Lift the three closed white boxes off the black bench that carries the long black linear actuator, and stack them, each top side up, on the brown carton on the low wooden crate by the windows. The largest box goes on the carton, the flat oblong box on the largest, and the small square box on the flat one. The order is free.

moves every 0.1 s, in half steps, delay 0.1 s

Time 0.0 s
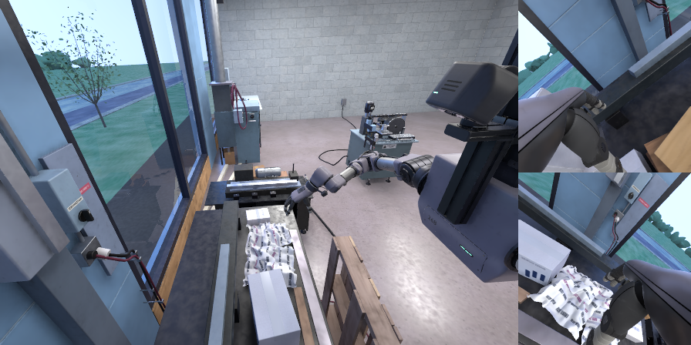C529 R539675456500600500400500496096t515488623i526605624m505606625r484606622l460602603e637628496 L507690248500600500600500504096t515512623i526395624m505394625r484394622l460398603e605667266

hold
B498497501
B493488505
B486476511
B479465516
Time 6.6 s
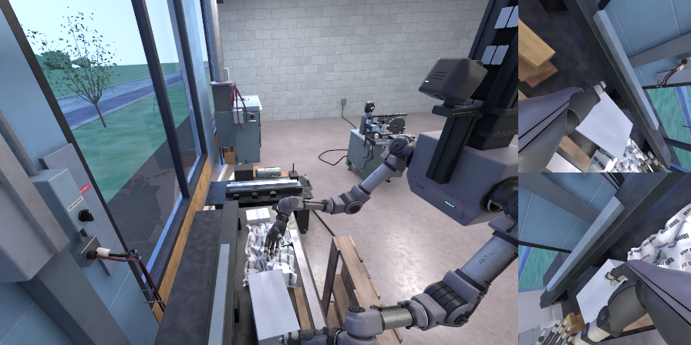C529 R507692415507515401433574507093t551510624i527618619m505617624r483612620l460603603e604669463 L520692346469515594559426531029t556396574i530357597m505347602r480355598l456381589e629669338

Rt497577456m500529481r497526482l497515487
Rt481547472m500515487l497514487
Rm500506493r499509491l498508491
Ri500501499r500504495
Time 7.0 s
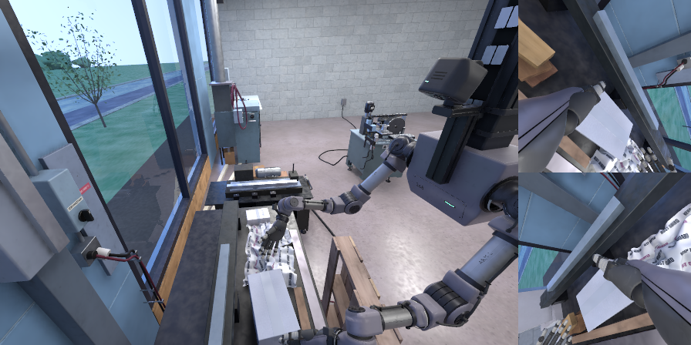C529 R507692415506514401434574507034t565598576i530642598m505652604r480641601l457619590e604669463 L520692346469515594559426531029t556396574i530357597m505347602r480355598l456381589e629669338

R500502500t493504498 L500502500
R499512502l499503497 L497514500
R497528500t496502499 L496528502
R497552498 L497552508
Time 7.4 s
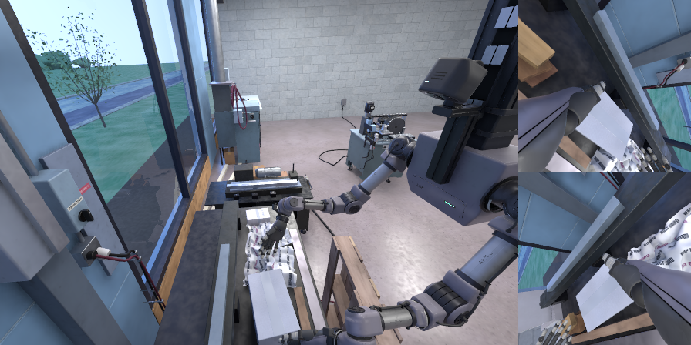C529 R507694415507514401433574506030t556604574i530643597m505653602r480644597l456621587e604669463 L520694346469514594560426531029t556396574i530357597m505347602r480355598l456381589e628669338

R499570492 L496570512
R504578485l500501499 L497578518
R504574478 L496572522
R506554472 L494554528
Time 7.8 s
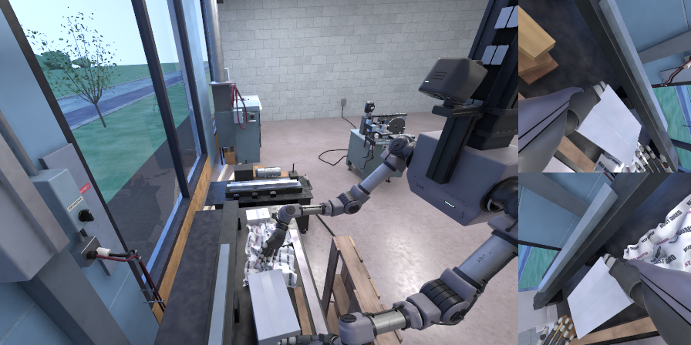C529 R507708412507514401433574506030t556604574i530643597m505653602r480644597l456623585e602667461 L519708349469514594560426531029t556396574i530357597m505347602r480355598l456381589e626667340

R505534466l500501499 L492534534l499497497
R505516466 L492516534
R506504469 L494506531
R507500470 L494500531m500501501
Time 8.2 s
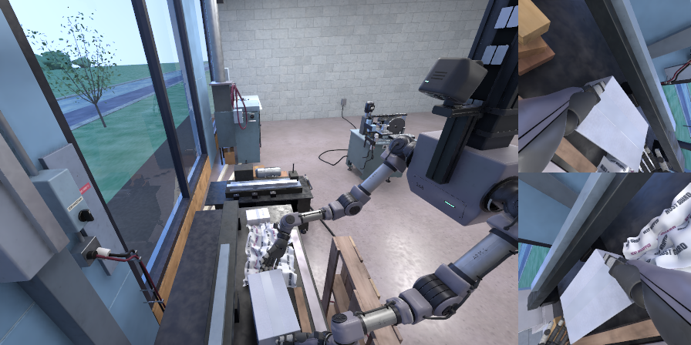C529 R508714406507514401433574506030t556604574i530643597m505654601r480644597l455624584e602667456 L518714355469514594560426531030t556396574i530357597m505346600r480355598l456378586e624667344

R507500468 L495500534m500501502r500500499l500499499
R508500463m500498503r500500501 L493500540m500501502
R508498463m500496506 L493498540r500502503
R508498469m500494508 L496498535i499505506r500502503l500499499
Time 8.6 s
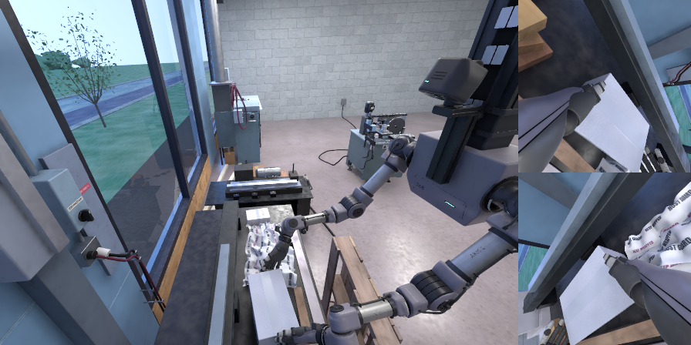C529 R508715402504518402433573511035t556604574i531647592m505659595r479649592l455624584e604668453 L517715359466519592558427536035t556396574i531352591m505341594r479351592l456377585e625668348

Rm500495507 Lm500507509r501504505l500501500
Rm500492510r501495506 Lm500508510r501506507l500501502
Ri499494507m500492511r501494507 Li499508510m500509511r501506507l500501500
R505498476i499494508m500491511r501494508 Li499509510r501506507l500502502
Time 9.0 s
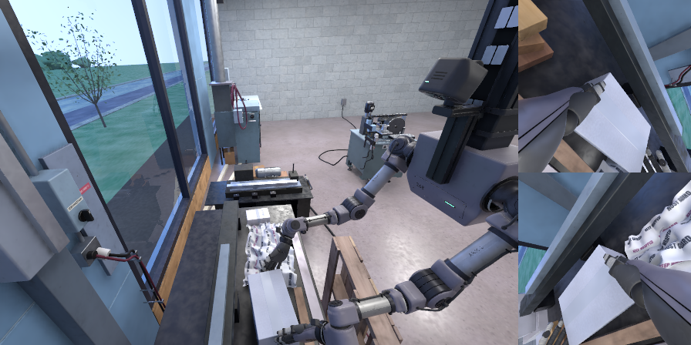C529 R508715401502520402433573513035t556604574i531648591m505659594r479649592l455624584e605669452 L516715359465520591557427538034t556396574i531352591m505341594r479351592l455377584e625668349

R506496472i499493508m500490512r501493509 L498496533i499509511m500510512r501507507
R508496466i499491511m500489513r501492509 L496496539i499508509m500510512r501507508
R509496464i499492510r501492510 L495496544i499510511m500511513r501508508
R510496463i499489512m500488514r501491511 L495496544i499509510m500512514r501508508
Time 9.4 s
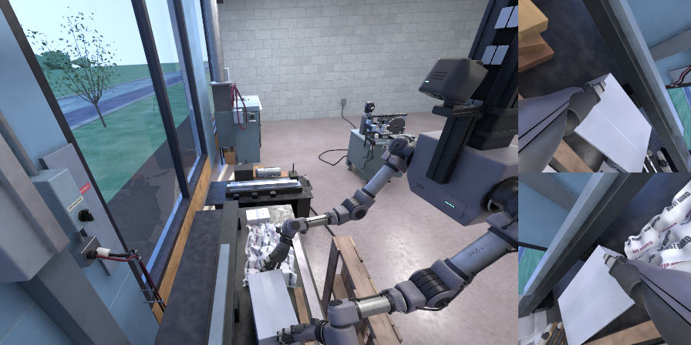C529 R508715401501521402433573515035t556604574i531647591m505659595r479649592l455624584e605669451 L516715359464522591557428540034t556396574i531353592m505342595r480352593l456378585e625669350

R513496462484488498500m500487514r501490511l500499501 L496494545i499511512m500513515r501509508
R513496462i498488513m500486515r501487514 L495494546i499511513m500514516r501508508
R513494460i499489512m500483518 L495492546i498512514r501507506
R513488460m500482519 L495488546i498513515m500517518r501507506
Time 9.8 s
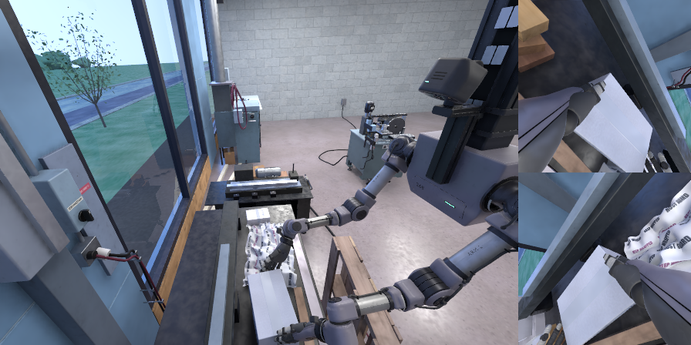C529 R508715400500522402433572516034t556604574i531647592m505658595r479649593l455623584e606669450 L516715360463523590556428541034t556396574i531353592m505341595r479352592l456377584e625669351

R514484458i498488513m500481520r502487514l500499501 L497484548i498512514m500519520r501508508
R512478457m500480520r502486514l500498502 L495478546i498513515m500520521r501509510
R509468454i498487514m500479521r502485515 L492470547i498514516
R508458453i498486515m500478522l501497502 L491460546i498515517m500521522r501510512
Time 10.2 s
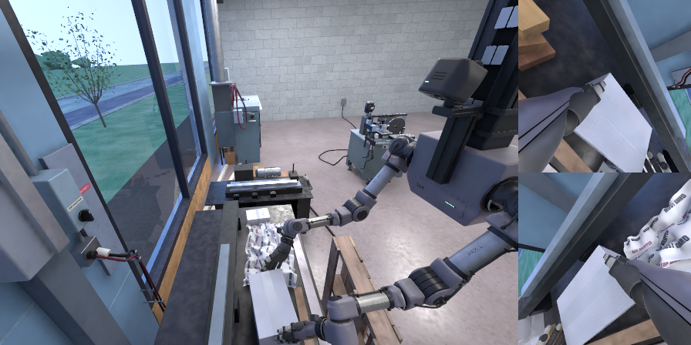C529 R509714401500523403434573517034t556604574i531647592m505658595r479648593l456623584e607670450 L517714361463523590555427541035t556396574i531352591m505341595r479352591l455377583e626669352

R508444453i498486515m500477522 L491446546i498516517m500522522l501502504
R508434453i498485516m500477523l501497503 L491434546i498517518m500524523r501511513
R508420453i498485516m500476523r502485515l500501500 L490420547i498518518m500525524l501504505
R506408452i498484517m500475523r502485516 L490408547m500524523r501511513l500502502
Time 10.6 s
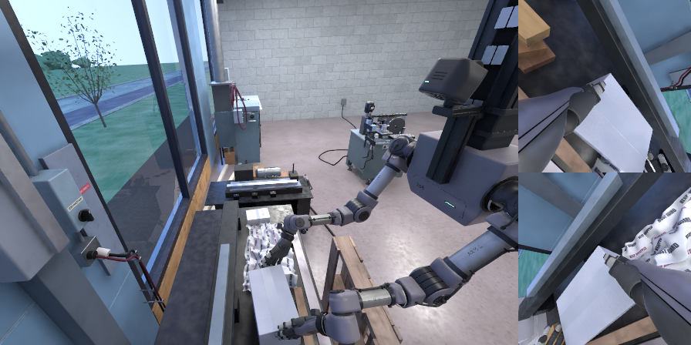C529 R509705401499524403434573518033t556604574i531646593m505658597r480648593l456622585e609671449 L517705361462524590554427542033t556396574i531353593m505342596r480352593l456377584e627670353

R508402453i498482518m500476522r502484516l500499502 L490402547i498518517m500525523l500502502
R508402453i498481519m500475523r502483517l501497503 L490402547i498520518m500526523r501511512
R508416453i498480518m500475523r502482518l501497503 L490416547i497521519m500527524r501512513l501503503
R508428453m500474523r502482518 L490428547m500527524r502513514
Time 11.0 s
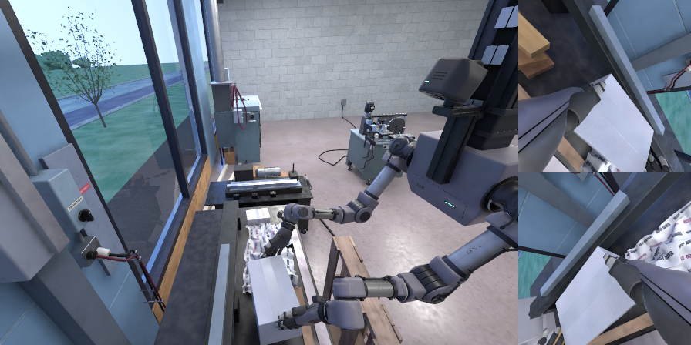C529 R509688401498524403434573520032t556604574i531645595m505656598r480647595l456621586e608670448 L517688361462525589553427543032t556396574i531355594m505343598r480353594l456378585e626670355

R509448452i498480518m500473523r502481518l501498503 L491448546m500528524
R509464452m500473523r502482516 L490462547i497521518m500529524r502514514
R509476452m500473523r502481517l500499501 L490476547i497521518m500529524r502514515
Rm500473523r502482516l500500499 Lm500530525r502515515l500502502
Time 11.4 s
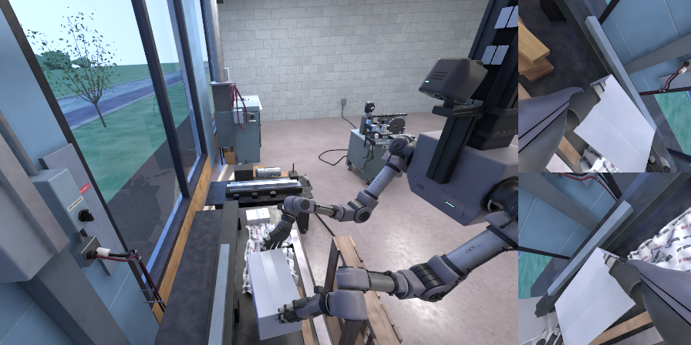C529 R509680401498525403434573520031t556604574i530644597m505655600r480645597l456620588e607669447 L517680360462525589553427543031t556396574i530356595m505344599r480354596l456379586e625669355

Rm500472522l500501499 Li497521518
Rl500501499 Li497522518m500530524r501512512l500501502
Rr502482516l500501499 Li497522518r502513512
Rm500472522l500501499 Li497522519l500500501 B500495496
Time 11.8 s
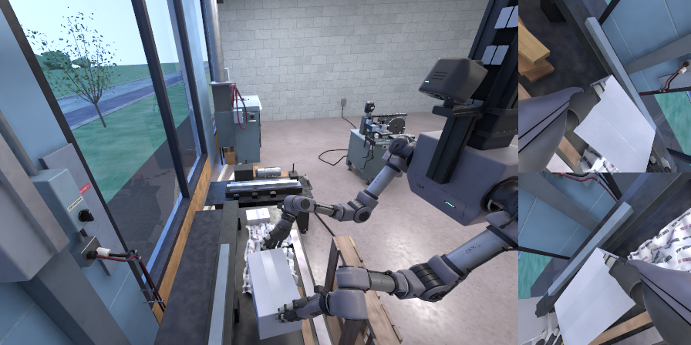C529 R509680401498525403434572520030t556604574i530643597m505654601r480645598l456621586e607669447 L517680360462525589553427544030t556396574i530357596m505345600r480355597l456379587e625669355

Lr502514513l500502502 B501486488
Li497523519l500501501 B501475479
Rm500471523r502482515 Li497522519 B500463470
Ll500501501 B499454463
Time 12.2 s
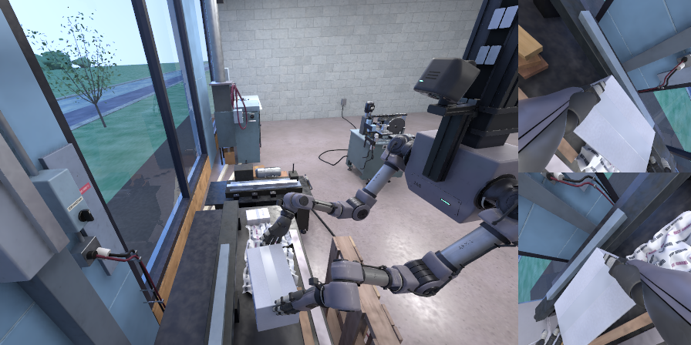C529 R507680415494525403435572523030t556604574i530643597m505654601r480645598l456622585e607669460 L513680373465526590555428542030t556396574i530357597m505345600r480355597l456380588e620669367

B499447458
Lr502514514l500501500 B499440452
B499436448
Rr502483515 Lm500530523l500499498 B499433446
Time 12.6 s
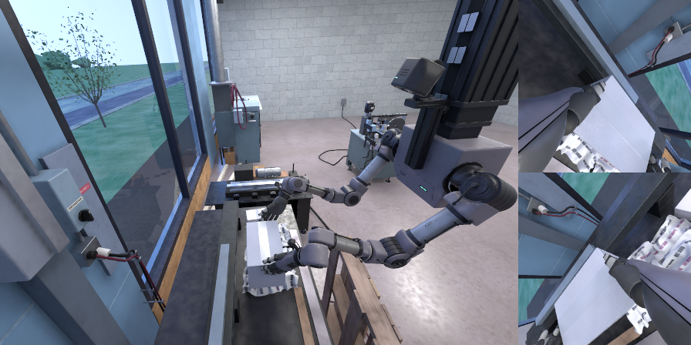C529 R505680461481525405438572531030t556604574i530643597m505654601r480644598l456622585e611669494 L506680418478525594560427534030t556396574i530356597m505345600r480355597l456380587e611669399

Lr502513513 B498432445
Lm500530523r502513512l500498498 B498431444
Ri498482515 Li497522518 B498433445
B499437449
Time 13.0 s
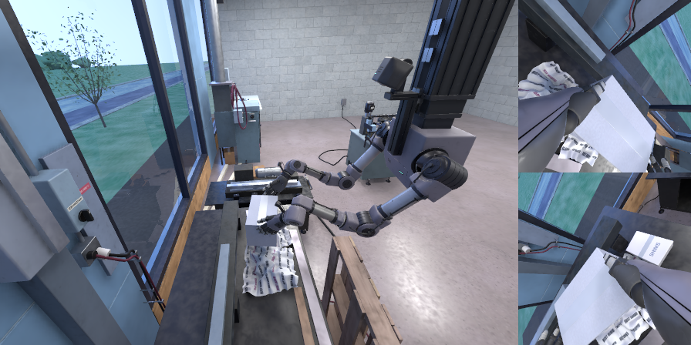C529 R511680518465525410444572541030t556604574i530643597m505654601r480644598l456622585e621669532 L505680476493525597565427523030t556396574i530357597m505346601r480355598l456378585e605669439

Rr502483515 Lm500529523r502514512 B499442453
B499449458
B499458465
Lr502514512 B500467473
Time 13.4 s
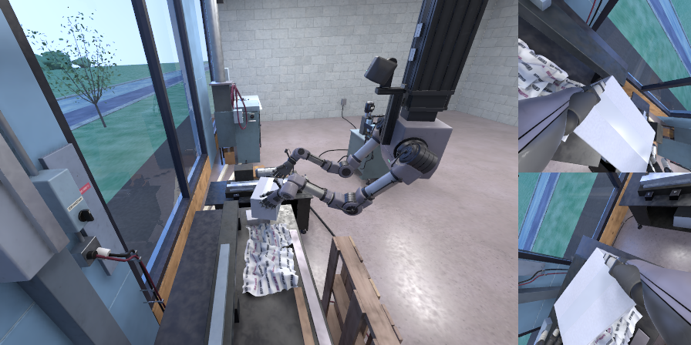C529 R524680563453526415450572549030t556604574i530643597m505654601r480645597l456622585e634669560 L512680522506525597567427514029t556396574i530357598m505346601r480356598l456378585e606669469

Lr502514513 B500476481
Lm500528522 B500487489
Li497521516 B501495496
Lr502513512 B505498498
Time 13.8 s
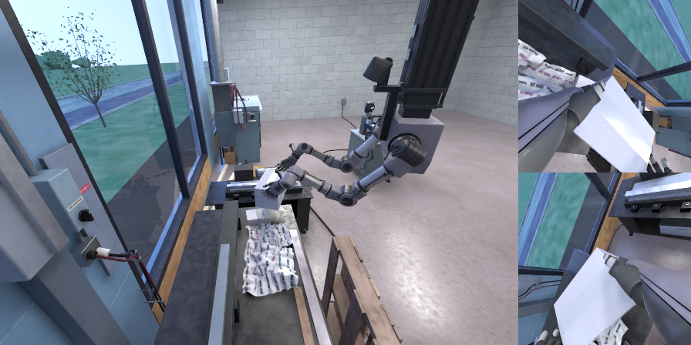C529 R530680578449525418453572551030t556604574i530643597m505654601r480644598l456622585e638669568 L516680538511525596568428511029t556396574i530357598m505346601r480356598l456378585e607669479

Ri498483516 Li498520516 B510498497
Rr502484515 Li497521517 B516495494
Li498520517 B522492492
Ri498483515m500470523 Li497521517 B527490490
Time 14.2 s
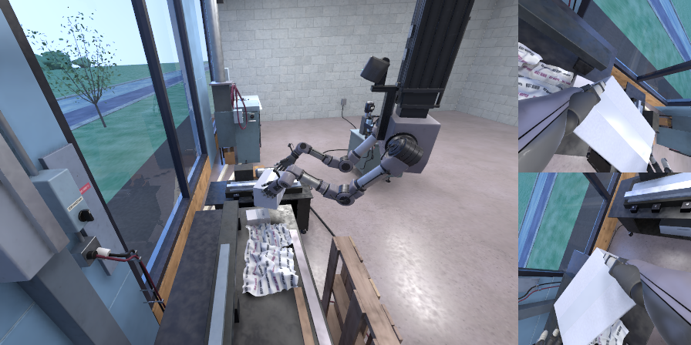C529 R526680582448525418454572551030t556604574i530644597m505654601r480645597l456622585e634669572 L512680542512525596568428511029t556396574i530358597m505346601r480356598l456378585e601669484

Ri498482516 B532488488
Ri498482515 Li497520517 B537486486
Ri498483515 B541485484
Lr502513512 B546483483
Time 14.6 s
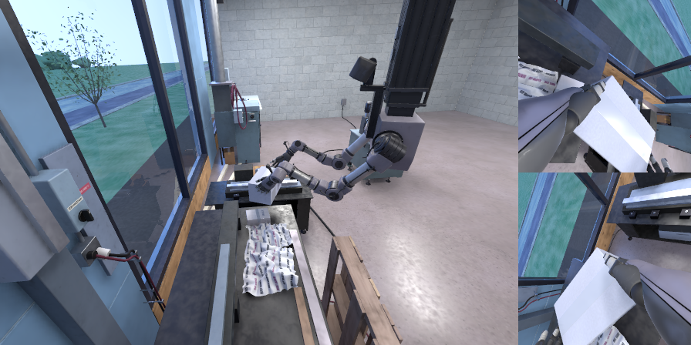C529 R518680597445525420456572553030t556604574i530643597m505654601r480645598l456622585e624669584 L502680558516525595568428508029t556396574i530357597m505346601r480356598l456378585e588669497

B551482481
Lm500527522 B554480480
Rr502484514 B557479478
Lr502512512 B561478477
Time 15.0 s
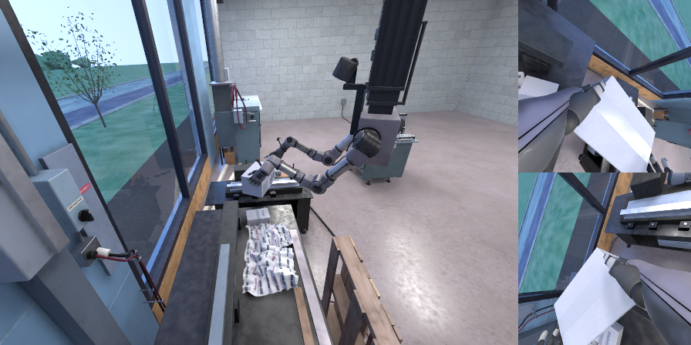C529 R505680621441525423459572555030t556604574i530643597m505654601r480645598l456622585e610669603 L487680583521525594569428504030t556396574i530357597m505346601r480356598l456378585e569669518

B564477476
Lm500528523 B566476476
B568474474
Lm500529523 B568474474
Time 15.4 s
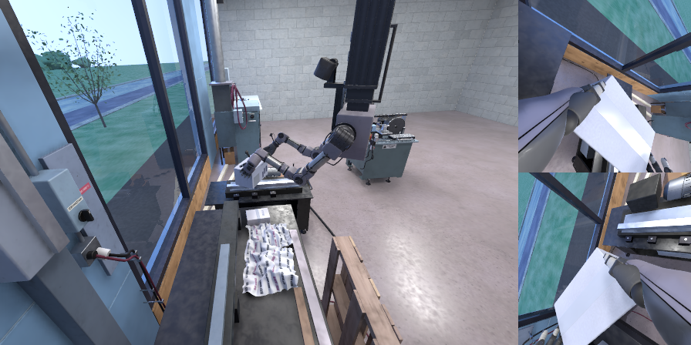C529 R492680652436525428463572558030t556604574i530643597m505654601r480644598l456622585e595669627 L471680615528525593569427499030t556396574i530356597m505345600r480355597l456378585e548669545

B569474474
Lr502514513 B570475474
B572474473
Lm500530523 B570474474
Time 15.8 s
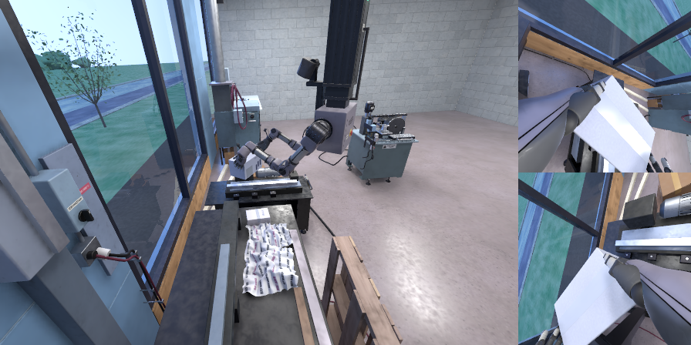C529 R479680686430525433467572561030t556604574i530643597m505654601r480645598l456622585e580669653 L456680651535525590568427494030t556396574i530357597m505345601r480355597l456378585e527669575

B571473473
B568475474
Lr502513513 B567475475
B564476476
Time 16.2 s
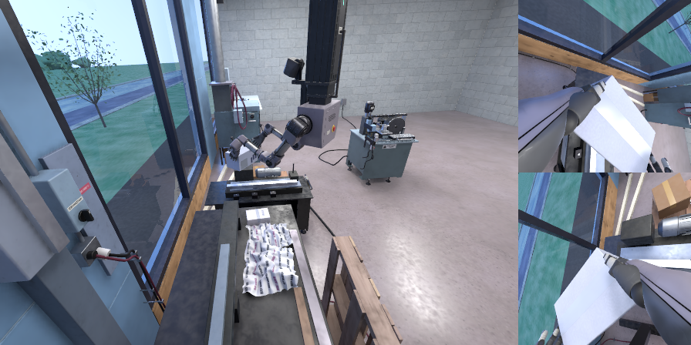C529 R470680722425525439472572563030t556604574i530643597m505654601r480645598l456622585e568669681 L444680689542525587568427488030t556396574i530357597m505346601r480355598l456378585e509669607

Rm500471523 B562477476
Lr502513512 B560479477
Ri498483514 Lr502512512 B557480479
B553481481
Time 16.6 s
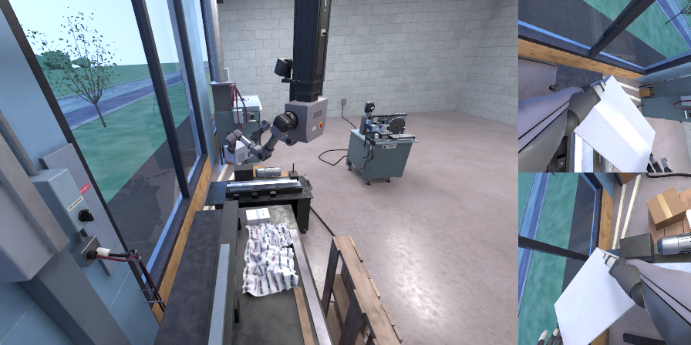C529 R464680754421525444477572565030t556604574i530643597m505654601r480645597l456622585e559669705 L436680723548525584567427484030t556396574i530357597m505346601r480355598l456378585e495669636

Lr502513512 B549482482
Ri498483515 Lr502512511 B544484483
Ri498482515 B541485484
Lr502513512 B536487487
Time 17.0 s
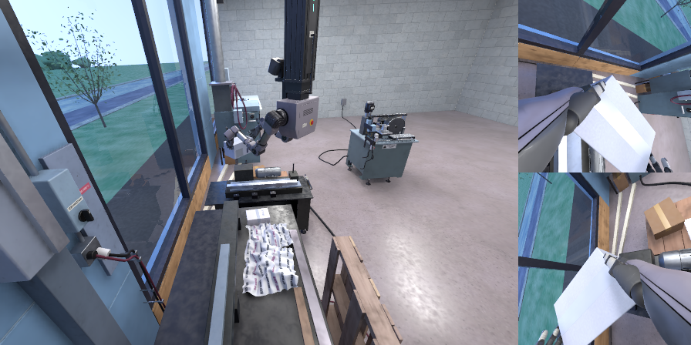C529 R461680778418525448480572566030t556604574i530643597m505654601r480645597l456622585e554669724 L431680749552525581566428480030t556396574i530357597m505346601r480355597l456378585e486669658

Ri498482516m500470523 B531489489
B525491490
B519493492
Ri498483516 B514495495
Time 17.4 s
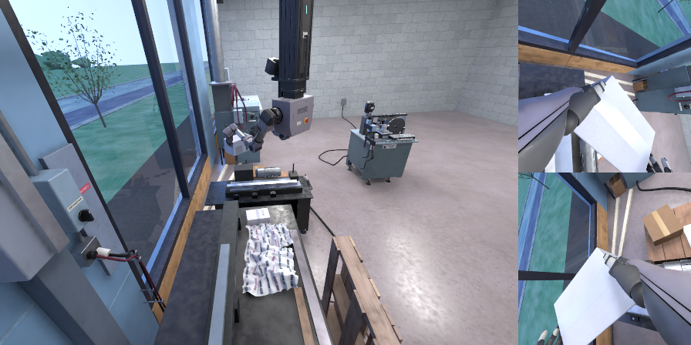C529 R460680794417525451482572567030t556604574i530643597m505654601r480645597l456622585e551669735 L429680765555525580565428478030t556396574i530357597m505346601r480355597l456378585e482669671

B509497497
hold
Ri498483515 B504499499
Ri498484515 B508497497
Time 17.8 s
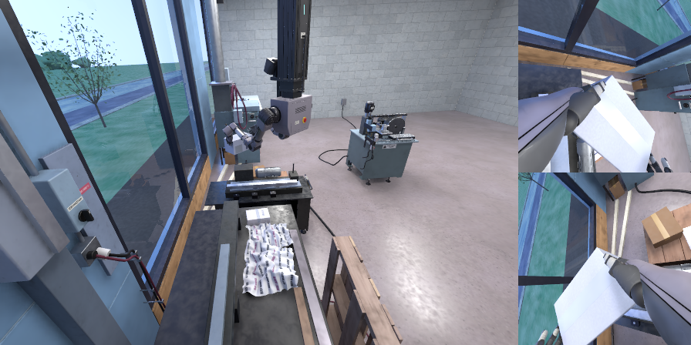C529 R460680798416525452483572567030t556604574i530643597m505654601r480645597l456622585e550669738 L428680769556525579565428477030t556396574i530357597m505346601r480355597l456378585e480669674

Lm500529523 B515495494
B521493492
Ri498483515 B527491490
B532488489
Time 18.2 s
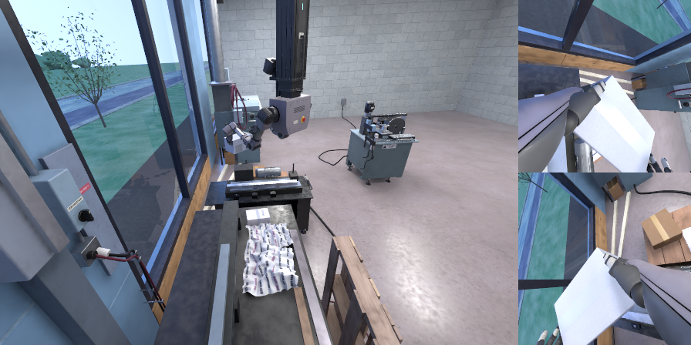C529 R459680806415525453484572567030t556604574i530643597m505654601r480645597l456622585e548669745 L428680778557525578565428476030t556396574i530357597m505346601r480355597l456378585e477669683

B537486487
Ri498484514r502485514 B542485485
B547484482
B550482481
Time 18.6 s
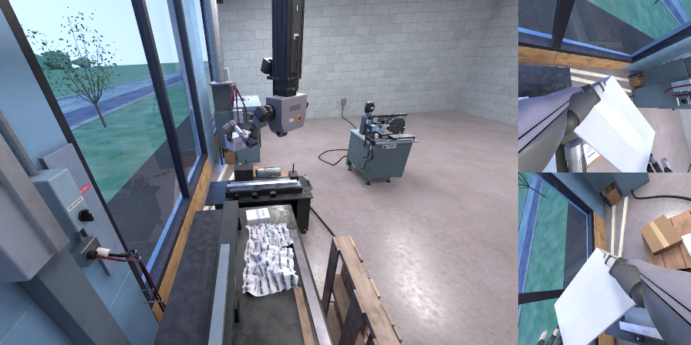C529 R459680826413525457487572568030t556604574i530643597m505654601r480645597l456622585e545669763 L426680799560525576564427474030t556396574i530357597m505346601r480355597l456378585e471669704

Ri498483514 B554480480
B558479479
B562478477
Ri498482515 B564476476
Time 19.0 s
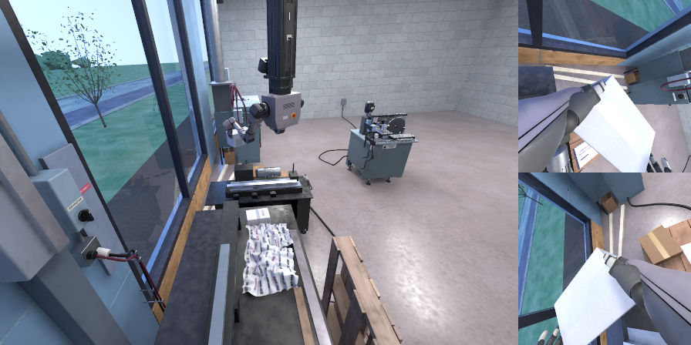C529 R459680854411525462491572568030t556604574i530643597m505654601r480645597l456622585e542669787 L425680830565525572562427470030t556396574i530357597m505346601r480355597l456378585e464669733

B566475475
B568475475
Ri498482516 B569475475
Lm500530523 B571474474
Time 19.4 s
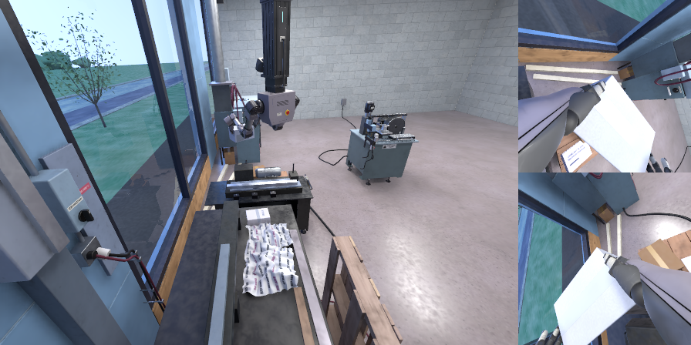C529 R463680889408525469496572569030t556604574i530643597m505654601r480645597l456622585e540669816 L427680867570525567560428465030t556396574i530357597m505346601r480355597l456378585e459669768

B572473473
Ri498483515 B571474473
B569475474
B569475475
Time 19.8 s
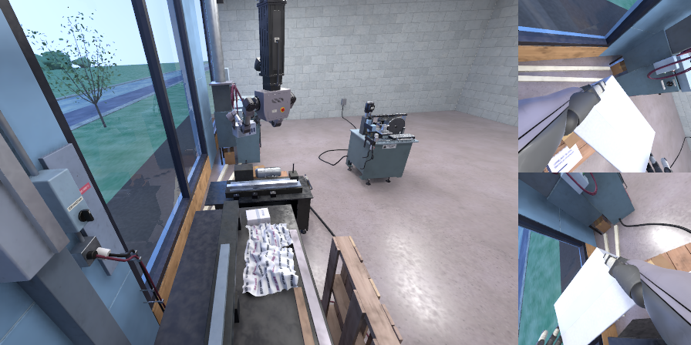C529 R469680926406525476502572569030t556604574i530643597m505654601r480645597l456622585e540669847 L431680907575525561557428461030t556396574i530357597m505346601r480355597l456378585e456669805

B568475475
Lr502513513 B566475476
B563477477
Rr502484514 B560478478
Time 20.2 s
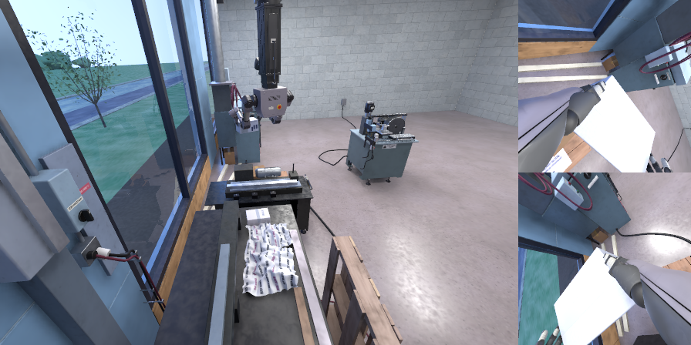C529 R477680960405525483506572569030t556604574i530643597m505654601r480645597l456622585e543669875 L438680944579525556554428457030t556396574i530357597m505346601r480355597l456378585e455669840

Ri498483516 Lr502513513 B558479478
Lr502512512 B553481480
B548483482
Ri498484515 Lr502513513 B544484484
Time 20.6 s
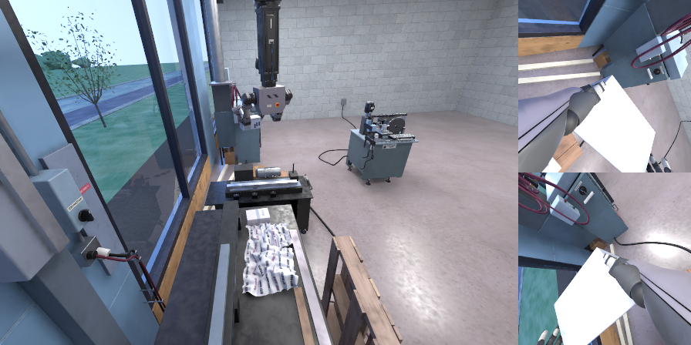C529 R487680988404525489511572569030t556604574i530643597m505654601r480645597l456622585e546669898 L447680974582525551551428453030t556396574i530357597m505346601r480355598l456378585e457669868

Ri498483515 Lr502513512 B540485485
B534488488
B529490489
Ri498484515m500471523 B523492491
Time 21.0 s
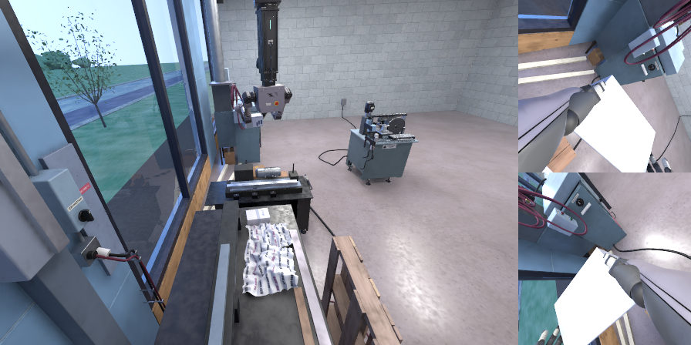C529 R494680999403525493514572568030t556604574i530643597m505654601r480645597l456622585e549669913 L453680994584525547549427451030t556396574i530357597m505346601r480355598l456378585e459669887

B518494493
Ri498484514 B512496496
Ri498483515 B506498498
hold
